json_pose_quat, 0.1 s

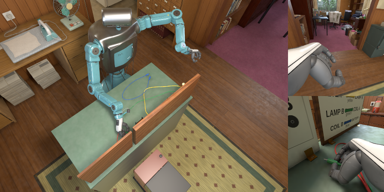R 677 -398 -1, 61 24 -75, 36 -93 0, 1, tips 18 34 106, 19 56 108, 6 43 73. L 625 442 160, 70 6 -71, 7 -100 -1, 14, tips 17 -26 107, 17 -68 108, 6 -43 75. Base. Camera 1052 -645 1294, -35 37 -86, 67 74 4
{"right": {"position": [0.677, -0.398, -0.001], "rotation": [0.064, -0.921, -0.172, -0.344], "gripper": 0.001, "thumb": [0.018, 0.034, 0.106], "index": [0.019, 0.056, 0.108], "middle": [0.006, 0.043, 0.073]}, "left": {"position": [0.625, 0.442, 0.160], "rotation": [0.018, -0.925, -0.032, -0.378], "gripper": 0.014, "thumb": [0.017, -0.026, 0.107], "index": [0.017, -0.068, 0.108], "middle": [0.006, -0.043, 0.075]}, "base": [0.000, 0.000, 0.000]}

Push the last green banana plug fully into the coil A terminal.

{"right": {"position": [0.676, -0.398, 0.002], "gripper": 0.000, "thumb": [0.019, 0.045, 0.101], "index": [0.021, 0.046, 0.103], "middle": [0.006, 0.043, 0.070]}, "left": {"gripper": 0.015, "middle": [0.006, -0.044, 0.074]}}
